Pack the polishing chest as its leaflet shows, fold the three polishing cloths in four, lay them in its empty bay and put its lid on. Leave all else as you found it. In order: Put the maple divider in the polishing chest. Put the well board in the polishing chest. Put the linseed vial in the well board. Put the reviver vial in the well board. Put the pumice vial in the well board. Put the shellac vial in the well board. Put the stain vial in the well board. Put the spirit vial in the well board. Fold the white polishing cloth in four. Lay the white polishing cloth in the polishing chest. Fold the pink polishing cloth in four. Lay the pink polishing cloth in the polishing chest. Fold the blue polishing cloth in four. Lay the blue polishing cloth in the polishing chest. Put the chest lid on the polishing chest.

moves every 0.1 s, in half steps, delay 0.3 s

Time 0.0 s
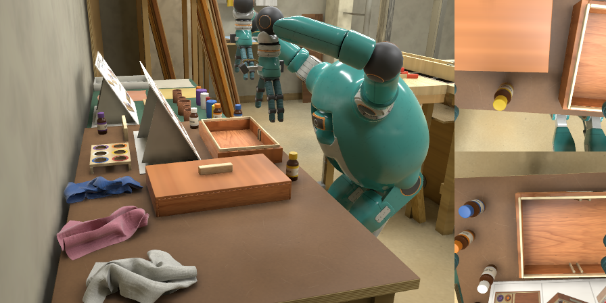C520 R512568634500600499527499404126t500425646i512574647m488574647e520530706 L526577539501600500474501597126t500575645i512426647m488426647e592541511

hold
R500494500e492506498 L500494500
R502482500e480514493 L502482500e492504494
R502468500500500502500e476510489 L502466502e486502492
R502456500e480498487 L500456500500500502500e486490496
R502444500e487488484 L500442500e488478500
R502444500500500502500e492482486 L502444500e490472502
R502454500e496476490 L502454500e494470502
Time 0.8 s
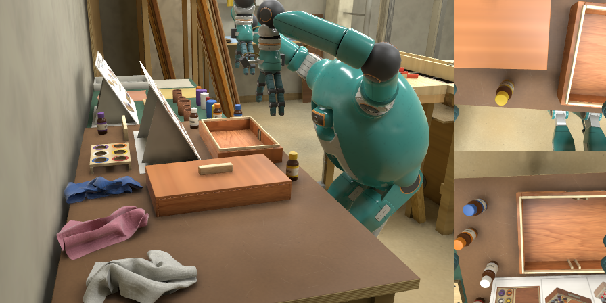C520 R513561634500600499527499404126t500425646i512574647m488574647e516531704 L526570539500600499474500597126t500575645i512426647m488426647e590540510

R502456500e500472492 L502456500498500500500e498466504
R500456500e502470492 L500456502e498464504
R500458500e504470494 L500456500e500464504
R502456500e508464496 L500456500e502462506
R500458500e514460498 L500458500e502462508
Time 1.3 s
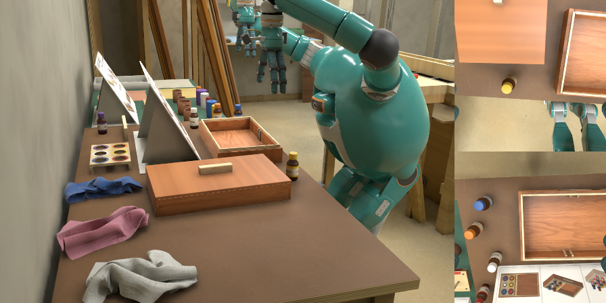C520 R513547634499600499527499404126t500425646i512574647m488574647e515524701 L527556539499600499474501597126t500575645i512426647m488426647e588531511

R498466500e514464498 L498466500e500470508
R496482498500500498500e514472498 L498482500e498478506
R494496498500500498500e512482502 L494498498500500498500e502484506
R494504498500500498500 L494506498
L498510500500500498500
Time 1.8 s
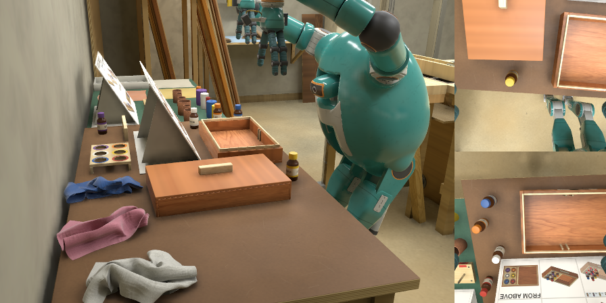C520 R513537634499600499526499404126t500425646i512574647m488574647e518515701 L526547539500600499474501597126t500575645i512426647m488426647e588522513

hold
hold
L502492500
L500494494500506502500
L497494484500514502500e508492498
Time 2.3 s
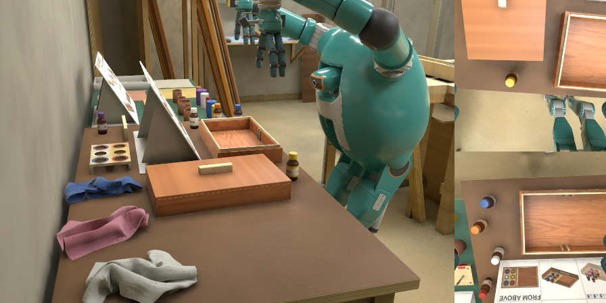C520 R512538634501600499526499404126t500425646i512574647m488574647e519514701 L526548539501600499474501597126t500575645i512426647m488426647e588522514

L495492474500524504500e514488496
L495490468500530504500e518486497
L497486466500532504500e518480499
L497490466500534504500e516482499
L495492466498534506500e516488497
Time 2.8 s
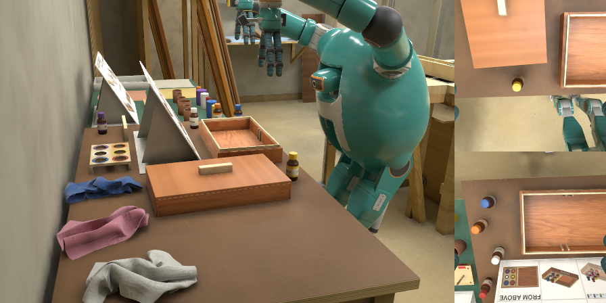C520 R512538634500600499526499404126t500425646i512574647m488574647e519514701 L525546534499600499490500600126t500575645i512426647m488426647e590520513

L493490464498534506500e512494496
L493490464500534506500
L495492466500532504500
L495490466498532504500
L495490466498534504500
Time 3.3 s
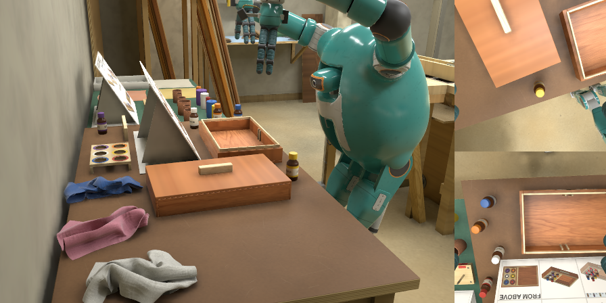C520 R512538634500600499526499404126t500425646i512574647m488574647e519514701 L523544524494600501525501597126t500575645i512426647m488426647e594517513

L495490466500534506500
L495492464500532506500
L493492464498532504500
L493490466498534504500
L493490468498534504500
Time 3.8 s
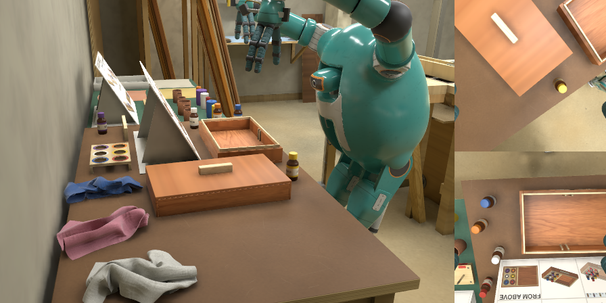C520 R512538634500600499526499404126t500425646i512574647m488574647e519514701 L522542515490599503550502586126t500575645i512426647m488426647e594518512

L495490466498534506500
L495490466500534506500
L495490464500532504500
L493490466498532504500
L493492466498532504500
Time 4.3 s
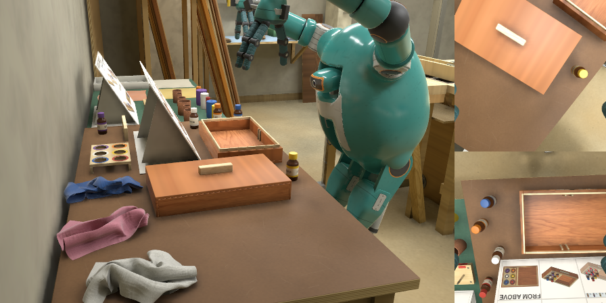C520 R512538634500600499526499404126t500425646i512574647m488574647e519514701 L520539506487599506575506566126t500575645i512426647m488426647e592518513

L495494474498526504500
L499496480498518502500
L498496490498510502500
hold
hold
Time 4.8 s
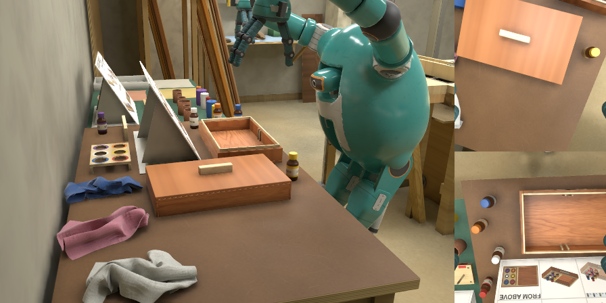C520 R512538634500600499526499404126t500425646i512574647m488574647e519514701 L519538498486599509589509545126t500575645i512426647m488426647e588517516

L500500500500500500500
hold
B501500500
B508500500
L500500500 B521500500
B536500499
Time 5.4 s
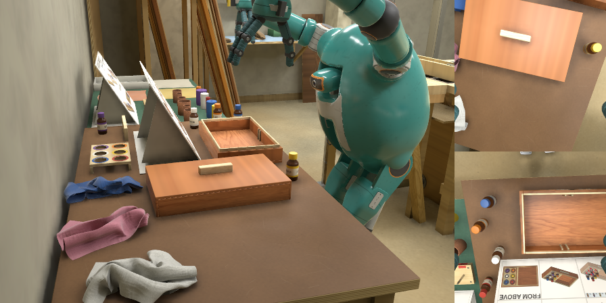C520 R512538634500600499526499404126t500425646i512574647m488574647e519514701 L518537498486599509590509544126t500575645i512426647m488426647e588516516

B549500499
B556500499
B558500499
B555500499
B548500500
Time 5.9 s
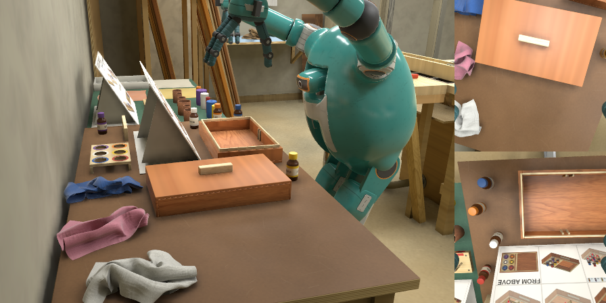C520 R492538629500600499526499403126t500425646i512574647m488574647e499514696 L498538493486599509590509543126t500575645i512426647m488426647e568517511

B538500500
B524500500
hold
hold
R508496504t500501500i500499500m500499500 B500500500
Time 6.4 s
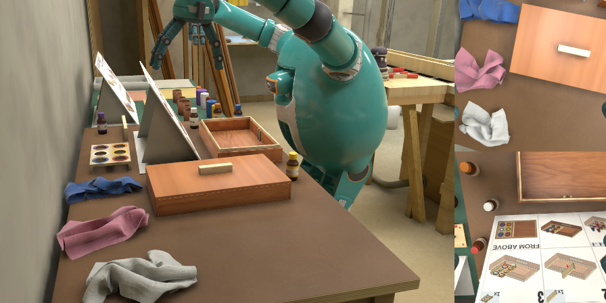C520 R469538623501600499526499403126t500425646i512574647m488574647e476514690 L474538486486599509590509543126t500575645i512426647m488426647e545517505

R492500506500494500500t500509500i500491500m500491500
R472504511500486500500t500512500i500488500m500488500e502500514
R461502519498478502500t500511500i500489500m500489500e505494524
R461496527498472502500t500508499i500490499m500490499e507490524
R459496531498468502500t500507500i500489500m500489500e509488526
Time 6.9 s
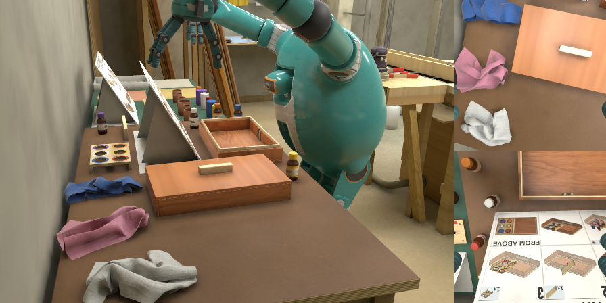C520 R466538625500600499533499406112t500435646i512564647m488564647e476515691 L474538486486599509590509543126t500575645i512426647m488426647e545517504

R453502528498468502500t500506500i500489500m500489500e509490526
R449502528498468502500t500506500i500495500m500495500e507494522
R451500528498468504500t500507500i500496500m500496500e507494520
R455498528496468504500t500507500i500497500m500497500e507492518
R455500528498470502500t500502501i500494500m500494500e509490516
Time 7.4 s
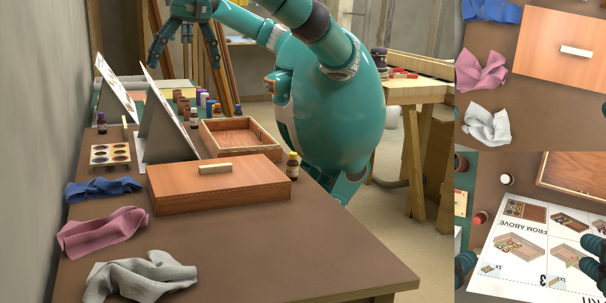C520 R454538631499600496556498417090t500444646i512551647m488551647e478512697 L475537487486599509590509543126t500575645i512426647m488426647e544517504

R451500528498470502500t500499500i500498500m500498500e510488512
R451500526498468504500t500501500e506490506
R453496526498468504500t500510500i500493500m500493500e504496504
R455498528498468504500t500503500i500501500m500501500
R453502528498468502500
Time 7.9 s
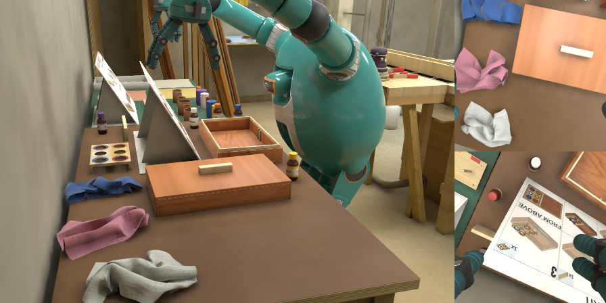C520 R441538639498600493578497437082t500448646i512547647m488547647e480509701 L475538487486599509590509543126t500575645i512426647m488426647e544517504

R451500528498468502500t500497499
R453500528498468502500
R453500526498468504500
R453498526498468504500
R451498528498468504500
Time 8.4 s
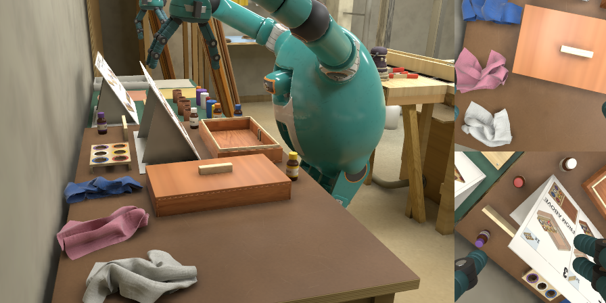C520 R428538646499599490593497463079t500451646i512547647m488547647e479511699 L475537487486599509590509543126t500575645i512426647m488426647e544517504

R453500526498470504500
R453500526498470502500
R461498523498474502500
R473498515500482502500
R488498508500490502500
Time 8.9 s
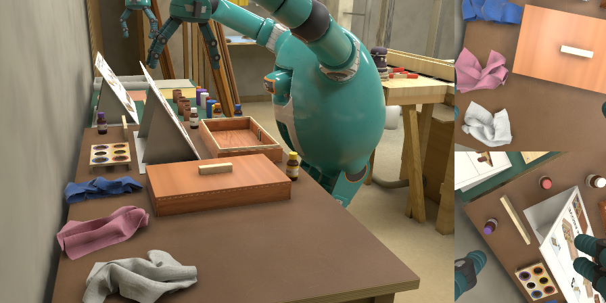C520 R415538654500599486600499491079t500451645i512548647m488548647e477512690 L475537487486599509590509543126t500575645i512426647m488426647e544517504

R496500502
hold
hold
R500500500
B501500500
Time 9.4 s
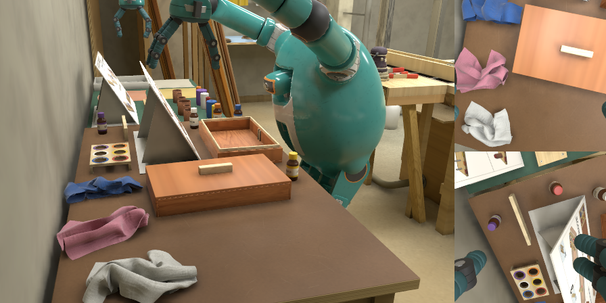C520 R412538656500599486600500500079t500451645i512548647m488548647e477512682 L475537487486599509590509543126t500575645i512426647m488426647e544517504

B504500500
B506500501
B508500501
B509500501
B510501501
B509501501
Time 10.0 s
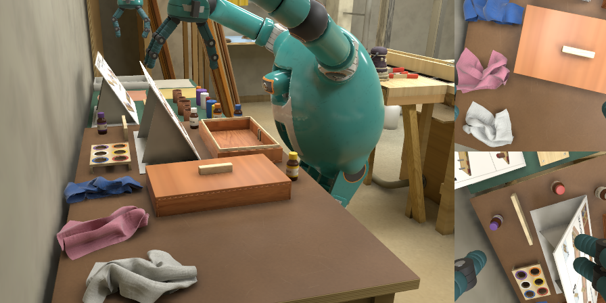C520 R409538654500599486600500501079t500451645i512548647m488548647e475512682 L472537486486599509590509543126t500575645i512426647m488426647e542517504

B507500500
B504500500
hold
hold
hold
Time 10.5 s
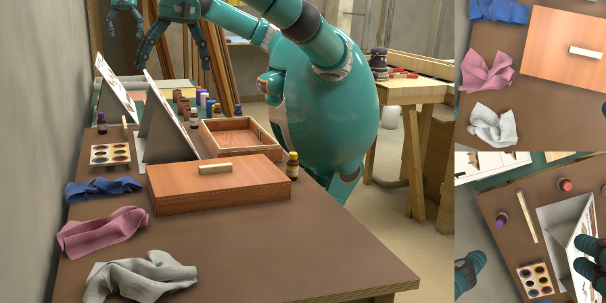C520 R405538653500599486600500501079t500451645i512548647m488548647e470512680 L469538484486599509589509544126t500575645i512426647m488426647e539517502

hold
hold
hold
hold
hold
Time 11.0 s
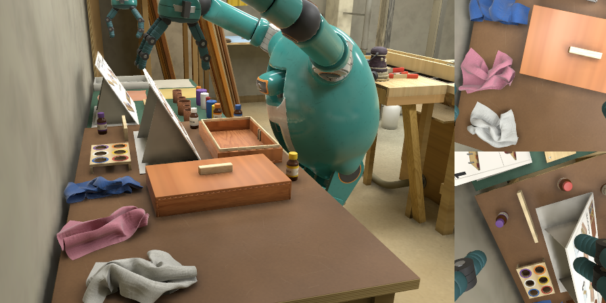C520 R406537653500599486600500501079t500451645i512548647m488548647e471512680 L469537484486599509589509544126t500575645i512426647m488426647e539517502

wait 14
R500512492498496500500t500505500i500497500m500497500
R501526484496492500500t500513500i500489500m500489500
R501542476492488498500i500488500m500488500
R501552468490486498500t500511500i500488500m500488500
R501558464488484500500t500511500i500488500m500488500
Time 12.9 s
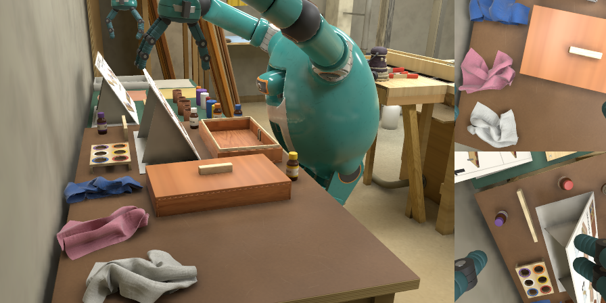C520 R406541651501599484600500505066t500459645i512542647m488542647e470514683 L469537484486599509589509544126t500575645i512426647m488426647e539517502

R501556462488484500500t500511500i500488500m500488500
R501556464488484498500t500506499i500495499m500495499
R501558466490484498500t500502500i500497500m500497500
R499560468490486498500t500505499i500495499m500495499
R499560472492488500500t500514496i500489497m500489497
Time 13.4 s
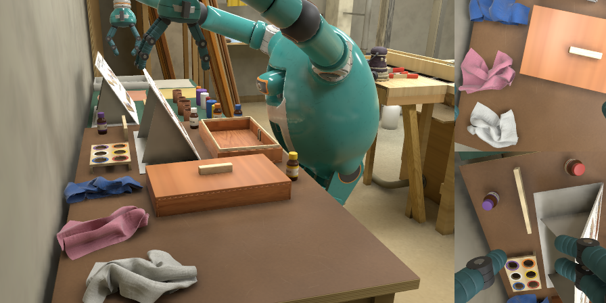C520 R406555642505597475598500518038t500472645i512527647m488527647e466524688 L469537484486599509589509544126t500575645i512426647m488426647e539517502

R497562478t500502500i500498500m500498500e494528506
R495564484498498500500t500507499i500494499m500494499
R494564488t500493503i500504502m500504502
R494566488i500503501m500503501
R494566488t500494501
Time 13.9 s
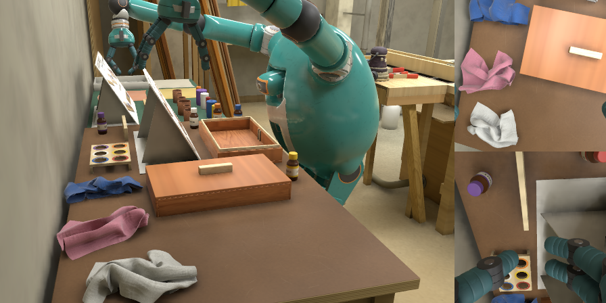C520 R406572635508595470597500526025t500479644i512522646m488521646e464533689 L469537484486599509589509544126t500575645i512426647m488426647e539517502

R494564488
R494552492
R496536494
R498518496
hold
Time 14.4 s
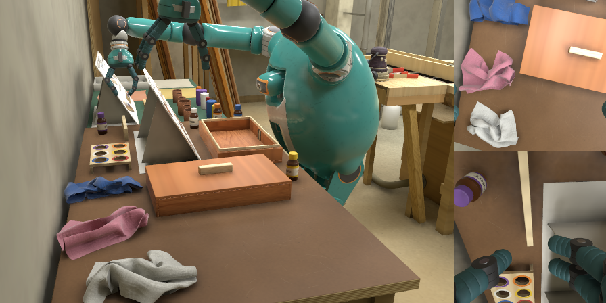C520 R404588632508595470597500526033t500474645i512524647m488524647e463542688 L469537484486599509589509544126t500575645i512426647m488426647e539517502

hold
hold
R500508500t500501500i500499500m500499500
R500518500t500507498i500494498m500494498
R500530502500498500500t500502500i500498500m500498500
R500536502t500508498i500494499m500494499
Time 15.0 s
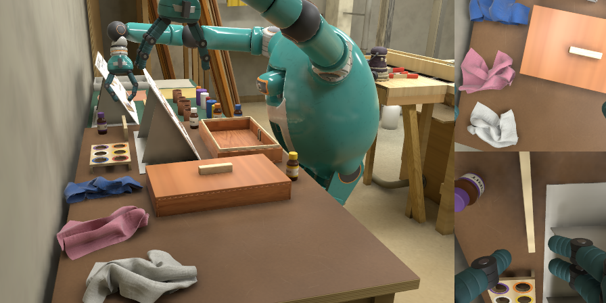C520 R404591631508595470597500526033t500474645i512524647m488524647e463543688 L469537484486599509589509544126t500575645i512426647m488426647e539517502

R500540502t500500501i500500501m500500501e500514500
R500540500t500504499i500497499m500497499e500512500
R500540500t500497502i500502501m500502501
R500544500t500498501
R498538500
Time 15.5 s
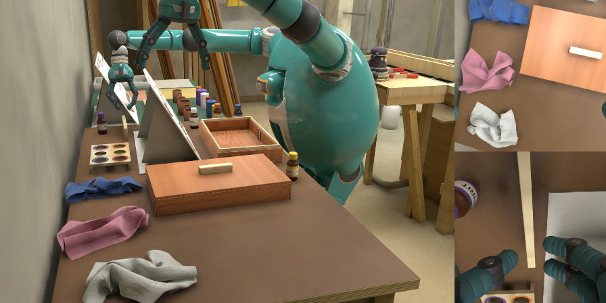C520 R404600631508595470596500527023t500480644i512520646m488520646e463547688 L469537484485599509589509544126t500575645i512426647m488426647e539516502

R500540502
R500540502
R500538500502498500500
R498530500
R500522500500500500500
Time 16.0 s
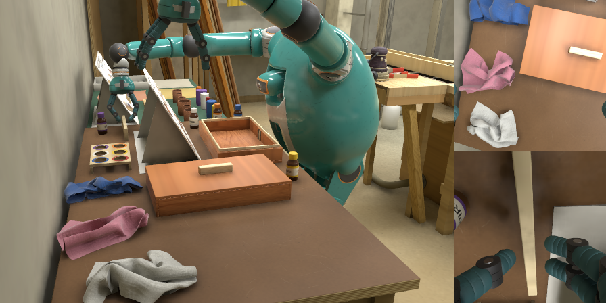C520 R404612632508595470596500526026t500478645i512521647m488521647e463553688 L469537484486599509589509544126t500575645i512426647m488426647e539516502

R500512502
hold
hold
hold
Rt500505500i500495500m500495500
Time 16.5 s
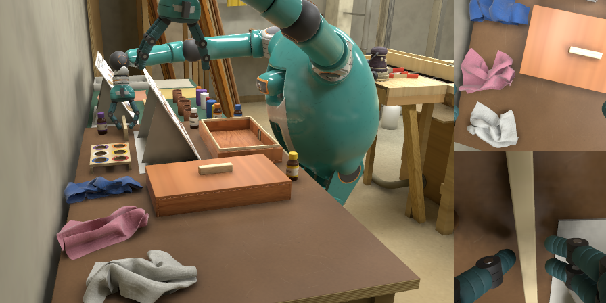C520 R404617632508595471596500527026t500478645i512521647m488521647e463556687 L469537484486599509589509544126t500575645i512426647m488426647e539516502

hold
Rt500505500i500495500m500495500
Rt500505500i500495500m500495500
Rt500505500i500495500m500495500
Rt500505500i500495500m500495500
Rt500505500i500494500m500494500
Rt500504499i500497499m500497499
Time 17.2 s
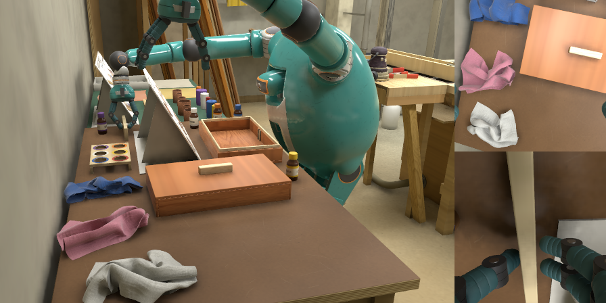C520 R404617632508595471596500527012t500485645i512514647m488514647e463556687 L469537484486599509589509544126t500575645i512426647m488426647e539516502

Rt500512494i500491496m500491496
Rt500520489i500485492m500485492
Rt500523487i500482491m500482491
Rt500522488
Ri500482492m500482492
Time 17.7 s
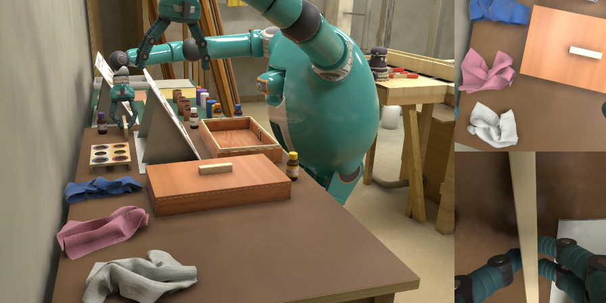C520 R404617632508595471596500527006t500488645i512512646m488512646e463556687 L469537484486599509589509544126t500575645i512426647m488426647e539517502

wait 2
R500486500 L502500500500492500500
R500468500 L504502500502484500500
R500448500 L506504500502474500500
R500438498 L508504500502466498500
R500432498 L510504500504464498500
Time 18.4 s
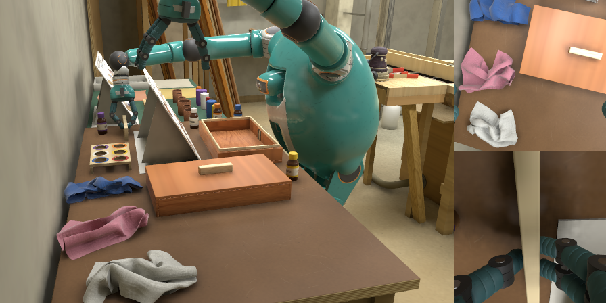C520 R404615632508595471596500527006t500489645i512512646m488512646e463554688 L470537484485599508588509547126t500575645i512426647m488426647e540517502

R500432500e500460500 L510504500504464498500
R498432500e500458498 L508504500502464498500
R498430500e502462492 L508504498502464498500
R500432500 L508504498504464498500
R500428500 L510502500504462500500
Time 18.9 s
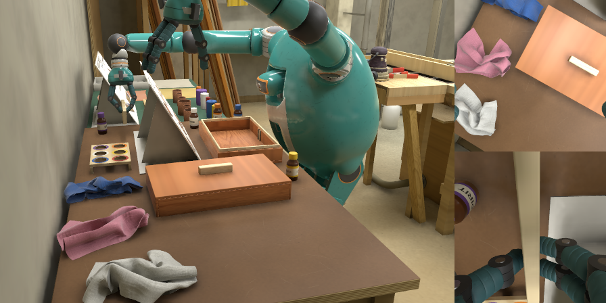C520 R404598632508595471596500527006t500489645i512512646m488512646e463545688 L472538484485599506569507572126t500575645i512426647m488426647e544518500

R500436500 L510504500502462500500
R500432498 L508502500502464498500
R500432500 L508504500504464498500
R500432502500500502500 L510504500504464498500
R502432502498500508500 L510504500504464498500
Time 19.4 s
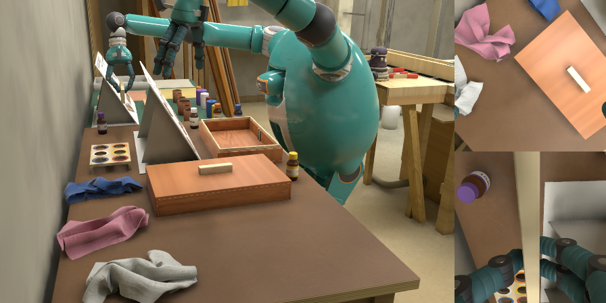C520 R404579632508595471596500527006t500489645i512512646m488512646e464536684 L474539484484599502540504592126t500575645i512426647m488426647e547518498

R504432502496500514500 L508504500502464498500
R504432504495500516500e511466538 L508504500502464498500
R506434504495500516500e513464536 L510504500504464498500
R508434504495500516500 L512504500504464498500
R510434504495500518500 L514504498504464500500
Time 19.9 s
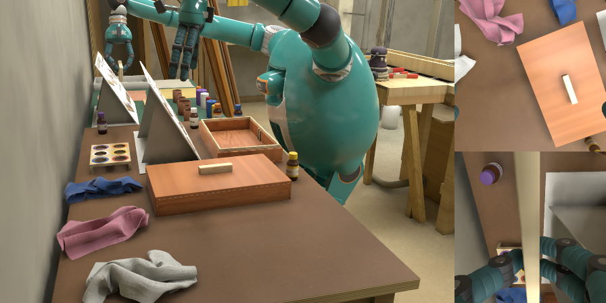C520 R404559632500595468596509527006t500489645i512512646m488512646e465527687 L477540484486599499503501600126t500575645i512426647m488426647e550519497

R518448509496500514500 L516506499504462498500
R530458513496500508500 L516504501506462498500
R541474517498500500500 L516504501506464498500
R551486518500500496500 L516506499506466498500
R557492520502500492500 L516506499506464498500
